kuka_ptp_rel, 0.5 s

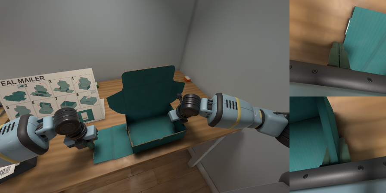R joints 91 50 -81 110 56 -74 54, 524 -225 823, 33 5 -94, 16 -99 1, 9. L joints 87 49 -77 114 71 -86 72, 440 212 818, 1 -6 -100, 16 -98 6, 0. Torso joints 414. Base. Head -8 42. Camera 191 -11 1328, 74 -10 -67, -14 -99 0

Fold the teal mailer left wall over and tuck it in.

R: PTP_REL {A1 -0.04, A2 0.00, A3 0.00, A4 -0.16, A5 0.05, A6 0.13, A7 -0.12}
R: GRIP(6.8)
L: PTP_REL {A1 -4.97, A2 7.58, A3 7.65, A4 2.57, A5 9.60, A6 15.07, A7 -8.12}
L: GRIP(5.2)
